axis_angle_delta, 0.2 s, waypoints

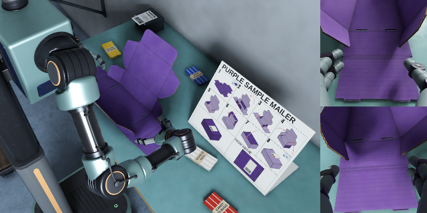R 321 -231 38, 1 79 -62, 100 -1 0, 118, tips 0 -69 146, 12 67 147, -12 67 147. L 320 209 34, 4 -79 -61, -100 1 -7, 104, tips 0 61 146, 12 -60 147, -12 -60 147. Base. Camera -157 -872 1150, 40 50 -77, 77 -63 0

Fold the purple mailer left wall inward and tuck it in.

right position: 0.3 0.4 -0.2; rotation: 0.01 0.10 0.99 0.5; gripper: 12.2; thumb: 0.0 -0.1 0.0; index: 0.0 0.2 0.0; middle: 0.0 0.3 0.0
left position: -0.7 -0.2 -1.4; rotation: 0.01 0.05 1.00 1.0; gripper: 10.4; thumb: 0.0 0.0 0.0; index: 0.0 0.0 0.0; middle: 0.0 0.0 0.0
base: 0.0 0.0 0.0
